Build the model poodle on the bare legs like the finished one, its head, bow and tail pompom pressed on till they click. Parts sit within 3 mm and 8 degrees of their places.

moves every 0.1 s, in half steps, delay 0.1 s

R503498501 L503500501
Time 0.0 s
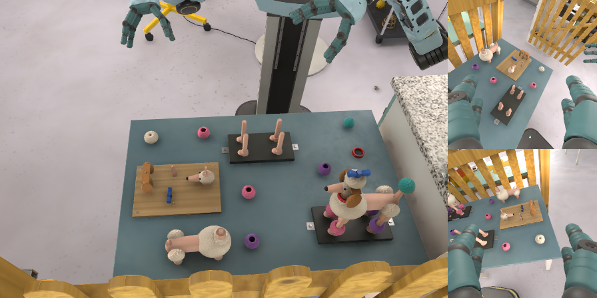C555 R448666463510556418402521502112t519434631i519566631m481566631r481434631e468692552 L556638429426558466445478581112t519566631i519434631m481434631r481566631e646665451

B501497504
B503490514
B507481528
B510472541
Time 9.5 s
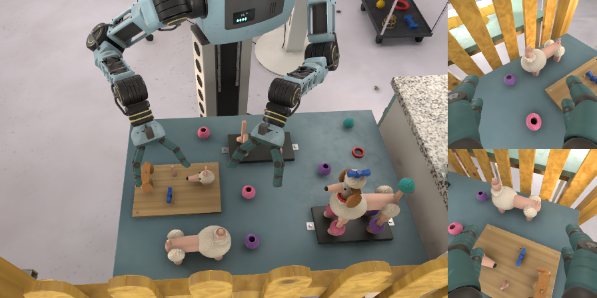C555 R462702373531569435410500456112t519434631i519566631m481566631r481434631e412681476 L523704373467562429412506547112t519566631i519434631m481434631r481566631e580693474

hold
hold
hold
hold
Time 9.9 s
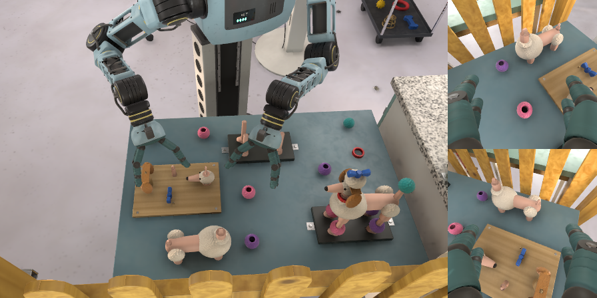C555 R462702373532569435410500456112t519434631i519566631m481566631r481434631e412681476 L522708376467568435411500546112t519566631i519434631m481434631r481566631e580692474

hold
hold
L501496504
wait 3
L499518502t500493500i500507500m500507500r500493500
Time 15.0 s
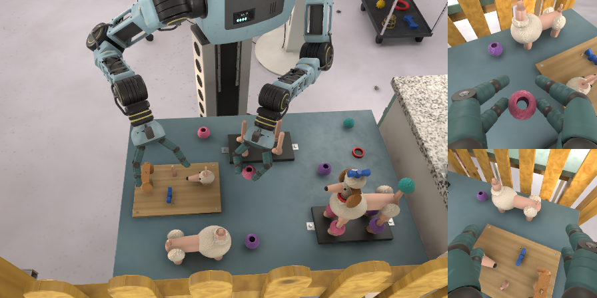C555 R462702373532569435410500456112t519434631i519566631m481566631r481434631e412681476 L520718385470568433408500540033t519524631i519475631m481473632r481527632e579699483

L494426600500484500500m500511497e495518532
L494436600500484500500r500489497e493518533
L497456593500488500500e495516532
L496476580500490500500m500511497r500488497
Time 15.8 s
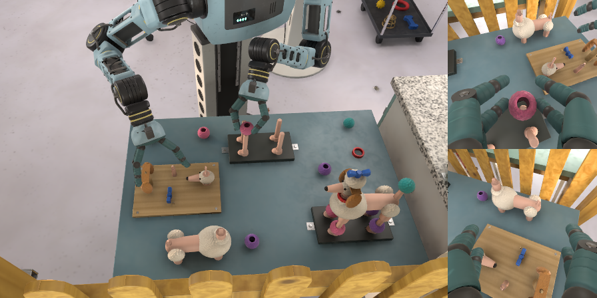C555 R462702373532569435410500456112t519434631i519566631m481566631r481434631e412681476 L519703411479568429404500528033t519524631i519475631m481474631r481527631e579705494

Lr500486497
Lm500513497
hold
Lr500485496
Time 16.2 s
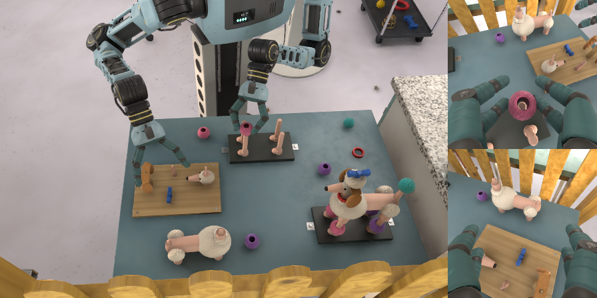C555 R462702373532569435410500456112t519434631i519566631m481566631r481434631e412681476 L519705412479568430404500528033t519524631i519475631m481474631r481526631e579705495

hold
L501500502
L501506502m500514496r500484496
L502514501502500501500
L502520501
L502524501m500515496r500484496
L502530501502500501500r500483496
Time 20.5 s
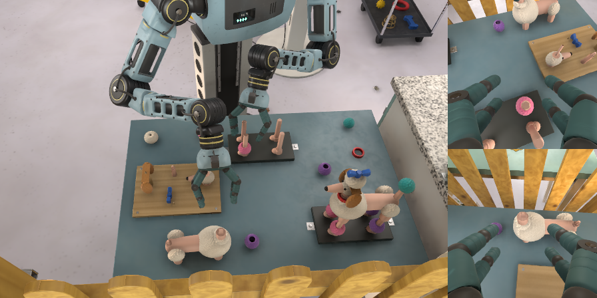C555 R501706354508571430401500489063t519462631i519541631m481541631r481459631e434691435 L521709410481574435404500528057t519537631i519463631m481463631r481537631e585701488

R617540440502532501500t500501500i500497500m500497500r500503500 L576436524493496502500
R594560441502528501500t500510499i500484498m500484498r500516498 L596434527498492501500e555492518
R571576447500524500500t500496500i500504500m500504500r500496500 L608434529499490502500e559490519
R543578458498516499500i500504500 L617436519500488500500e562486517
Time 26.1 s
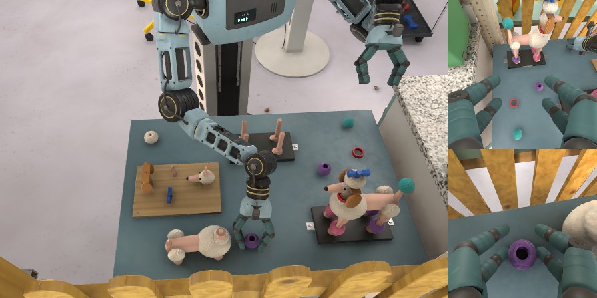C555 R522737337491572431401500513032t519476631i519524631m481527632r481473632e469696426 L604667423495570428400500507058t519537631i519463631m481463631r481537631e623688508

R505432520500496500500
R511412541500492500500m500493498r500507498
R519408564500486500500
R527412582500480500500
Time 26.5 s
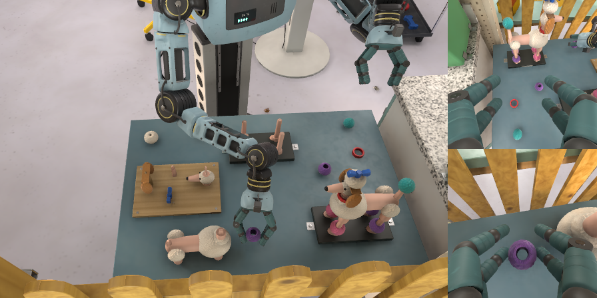C555 R523728340492572431401500511032t519476631i519524631m481527631r481473631e467696426 L604667423495570428400500507058t519537631i519463631m481463631r481537631e623688508

R530422598500476500500m500492498r500508498e475508514
R534430607500474500500e477508514
R534442614500474500500
R537450619502474501500r500509498
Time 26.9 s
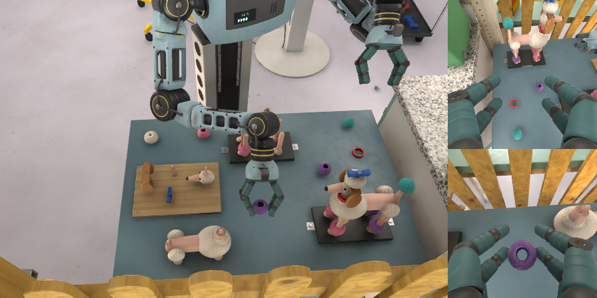C555 R528714355501571430400500498032t519476631i519524631m481526631r481474631e463697428 L604667423495570428400500507058t519537631i519463631m481463631r481537631e623688508

R538456621502472501500m500491498
R540460622502472501500
R540466624500472500500e506512516
R540470624500474500500m500490498r500510498e510510515
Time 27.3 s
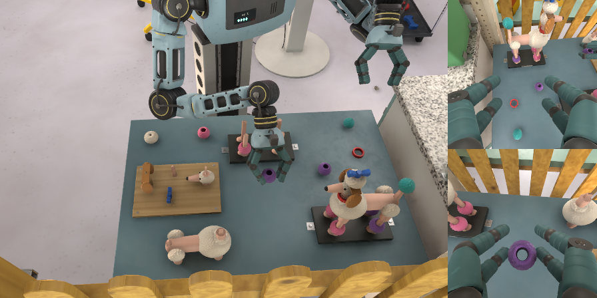C555 R534706375512571431402500482032t519476631i519524631m481526631r481474631e462699432 L604667423495570428400500507058t519537631i519463631m481463631r481537631e623688508

R539476625500474500500e516510517
R541480626502474501500r500511498e524512519
R540488622502478501500e529514523
R536498614502482501500m500489498e533518530
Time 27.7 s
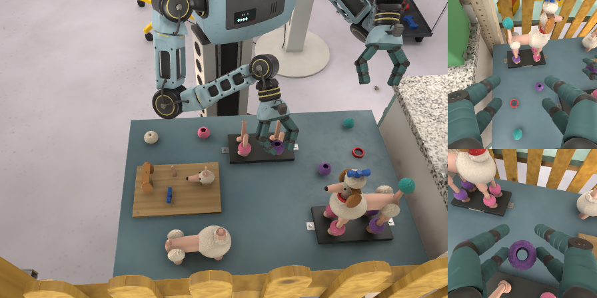C555 R542702395522571433405499468032t519476631i519524631m481526631r481474631e464701435 L604667423495570428400500507058t519537631i519463631m481463631r481537631e623688508

R530512594r500511498e527522545
R521524564e514522548
R512524537m500488498e503516534
R503518518r500512497e496508520
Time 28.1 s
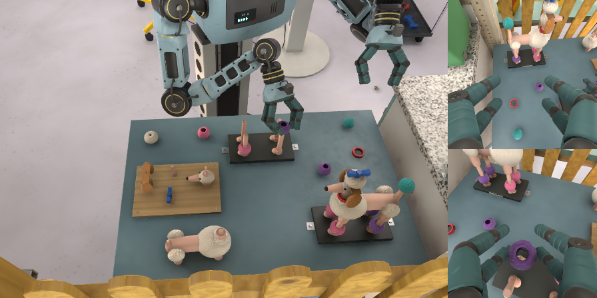C555 R547702410527572436408499461032t519476631i519524631m481526631r481474631e468704441 L604667423495570428400500507058t519537631i519463631m481463631r481537631e623688508

Re496504507
Rm500488497
Rr500513497
hold
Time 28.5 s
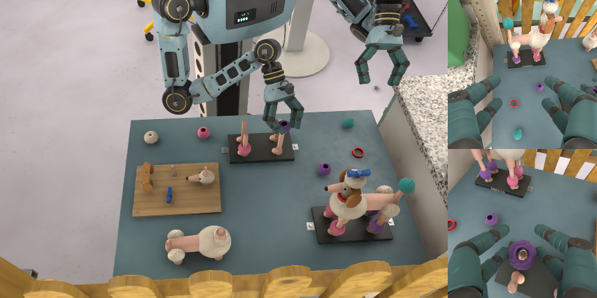C555 R548705413527572436408500460032t519476631i519524631m481526632r481474632e468705443 L604667423495570428400500507058t519537631i519463631m481463631r481537631e623688508

Rm500487496
R498502499499500498500
R499506498
R497510497m500487496r500514496
R496512499
R498512501
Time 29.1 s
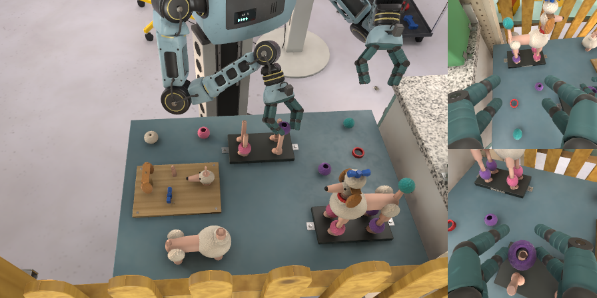C555 R548706413528571436408500460032t519476631i519524631m481525631r481474632e467705444 L604667423495570428400500507058t519537631i519463631m481463631r481537631e623688508

R498514501m500486496r500514496
R498512501
R498512501r500515496
R498512501
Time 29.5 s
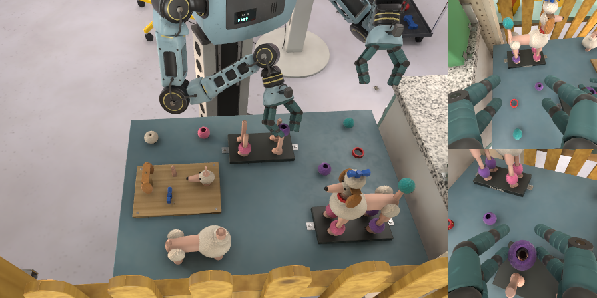C555 R548708413528571436408500460032t519476631i519524631m481526631r481474631e465706444 L604667423495570428400500507058t519537631i519463631m481463631r481537631e623688508

R498512501
Rm500485496
R499504502
hold
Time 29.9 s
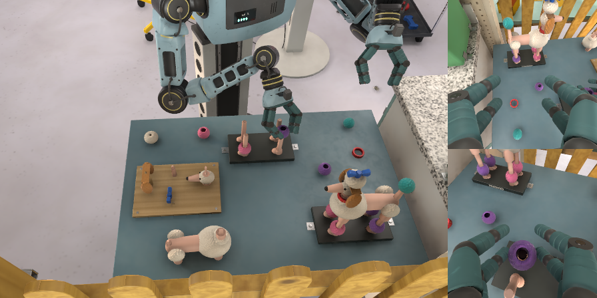C555 R548711413528571436408500460032t519476631i519524631m481526631r481474631e464706445 L604667423495570428400500507058t519537631i519463631m481463631r481537631e623688508

Rr500516495
R498500501
Rm500484495
R498502499
R498512499506500502500
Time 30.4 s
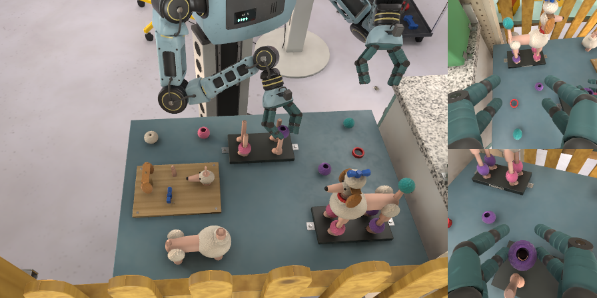C555 R548711413528571436408500460032t519476631i519524631m481526631r481475631e464706445 L604667423495570428400500507058t519537631i519463631m481463631r481537631e623688508

R499524498513500506500
R501530496523500508500r500516495
R501534496528500512500m500483495
R501534496530498513500
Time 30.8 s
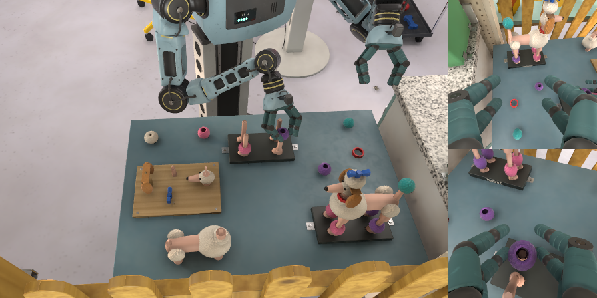C555 R548714412526576440408500460032t519476631i519524631m481526631r481475631e465706446 L604667423495570428400500507058t519537631i519463631m481463631r481537631e623688508

R501534496530498513500r500517495e524498494
R501532496530500513500e525498493
R501532496530500513500
R499534496528500512500
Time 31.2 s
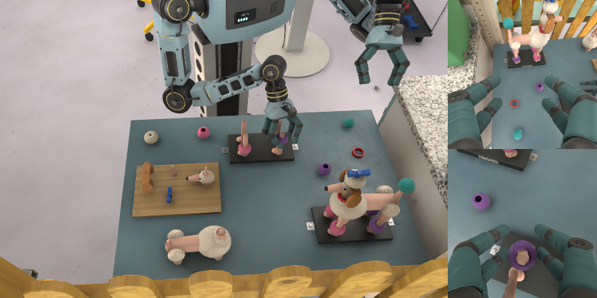C555 R548720412520587454408500460032t519476631i519524631m481526631r481475631e469706445 L604667423495570428400500507058t519537631i519463631m481463631r481537631e623688508

R501536498526500510500
R498540499m500482494
R498538499510500503500t500492500i500508500m500490496r500509496
R498528501t500487500i500513500m500496497r500503497
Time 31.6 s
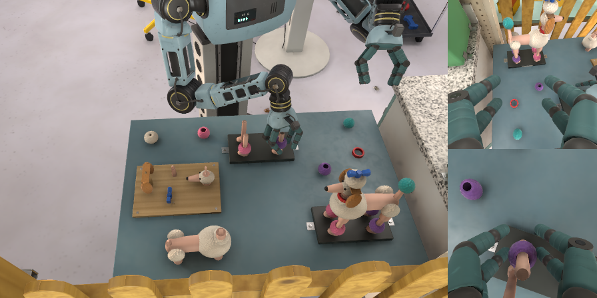C555 R548727411515593468408500460032t519476631i519524631m481526631r481475631e472706445 L604667423495570428400500507058t519537631i519463631m481463631r481537631e623688508

Rt500489500m500499498r500501498
Rm500500499r500499499
Rm500502500r500497500
Rm500504500r500496500
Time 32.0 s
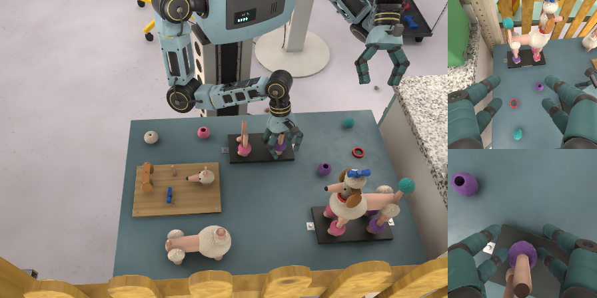C555 R548730411514594469408501460056t519464631i519535631m481527630r481473630e472706446 L604667423495570428400500507058t519537631i519463631m481463631r481537631e623688508

Rm500505501r500494501
Rm500507501r500492501
Rm500507501r500493501
hold
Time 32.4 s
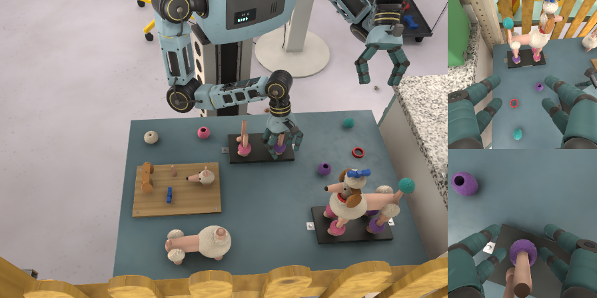C555 R548730411514594469408501460057t519463631i519537631m481531630r481468630e472706446 L604667423495570428400500507058t519537631i519463631m481463631r481537631e623688508

hold
hold
R498480501496500499500
R498460501492500498500
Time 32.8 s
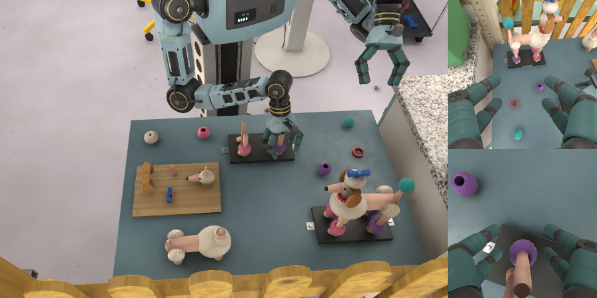C555 R548730411514594469408501460057t519463631i519537631m481536631r481463631e472706446 L604667423495570428400500507058t519537631i519463631m481463631r481537631e623688508

R499446502483500493500
R499440504474500489500e489498488
R497436503465500484500e478498490
R495434503459500482500e474496489
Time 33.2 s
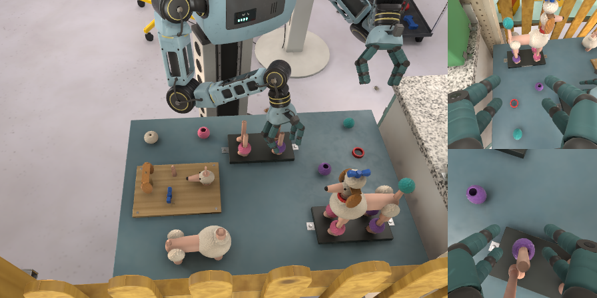C555 R548721411518590459408500460057t519463631i519537631m481536631r481463631e471706445 L605667423495570428400500507058t519537631i519463631m481463631r481537631e623688508

R494434500459500482500e472496490
R490438497461498485500t500494500i500506500m500506500r500494500e472494488 L494500500
R485446487470496489500t500482500i500518500m500518500r500482500e474492482 L476510491
R477454473478494496500t500480500i500521500m500521500r500479500 L451522482498502499500
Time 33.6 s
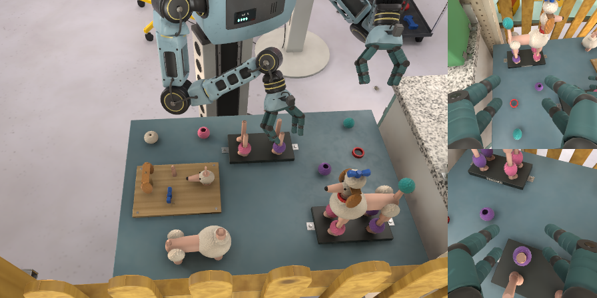C555 R548710411526576440409500459063t519460631i519539631m481539631r481461631e467705444 L604667423495570428400500507058t519537631i519463631m481463631r481537631e623688508

R464462452484488504500i500516500r500484500 L423532472498506499500
R452468434488480513500 L402538466498510499500
R443476423488474521500 L385540467498514499500
R440484419487470525500e429460451 L377540473498518501500
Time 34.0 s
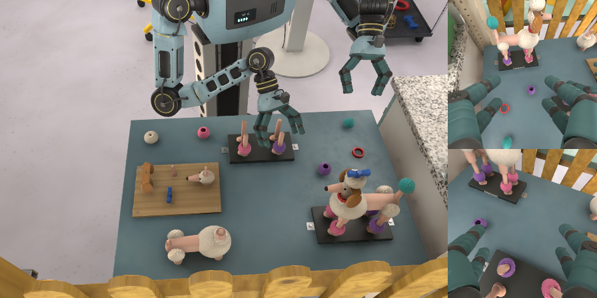C555 R542704402529571436412493452098t519443631i519557631m481557631r481443631e461703439 L592673418493569428401500511058t519537631i519463631m481463631r481537631e620690505

R440492419485468529500e424454453 L369540484498522501500
R442496419485468531500e425450458 L367540491498526501500
R441500421487468532500 L367540500498528501500
R441504421487468532500 L369540507497528503500
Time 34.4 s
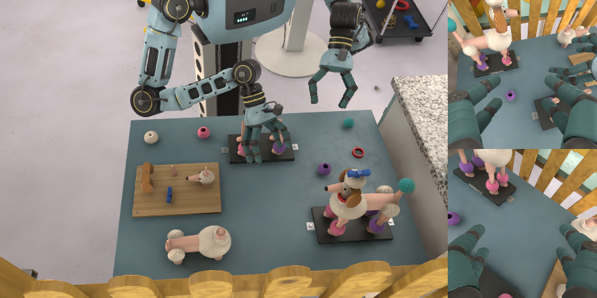C555 R532703388529571436425475438099t519442631i519558631m481558631r481442631e449696431 L570680415484568429403500522058t519537631i519463631m481463631r481537631e613694499

R441506421486468534500 L369540515497528503500
R443508422486468534500 L369542523497528503500
R443510422486470534500 L370542532497528503500
R445514424486472534500 L375542539497528503500e462520502
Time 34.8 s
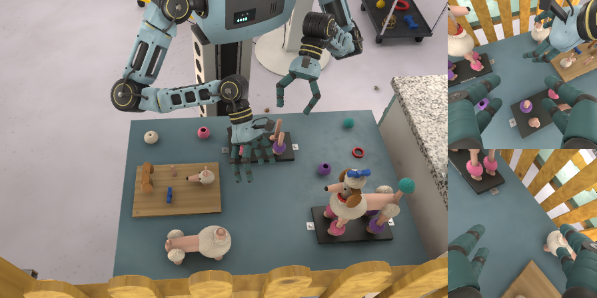C555 R523704375527572436445457429099t519442631i519558631m481558631r481442631e438688427 L548687417472567431407500537058t519537631i519463631m481463631r481537631e605698497

R448514427488474534500 L375544544497528503500e465520505
R453512433493474531500 L377546546497528503500
R457512440504476530500 L379550545498528501500
R460512443512478530500 L378550542498530501500
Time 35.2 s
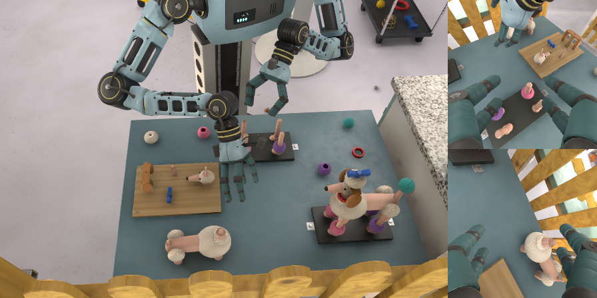C555 R514707362524573436466445424099t519442631i519558631m481558631r481442631e431680425 L527695423461565435414500551058t519537631i519463631m481463631r481537631e599701498

R463512448523480529500 L379554538498530501500
R466512451527480529500 L381558537497530503500
R469510454532480528500 L384562536497528503500e460510503
R473510457534480526500 L386568534497524503500e458510501
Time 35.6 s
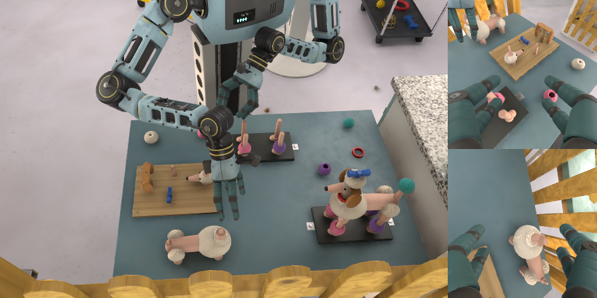C555 R507710353517584449485451414099t519442631i519558631m481558631r481442631e432676420 L506704429451564441424500564058t519537631i519463631m481463631r481537631e591704498

R473512457537482525500 L394578530498520501500
R475514457538482521500 L405584521499516502500
R475516457540484520500 L426580510499512502500
R474518459541484518500 L448570502
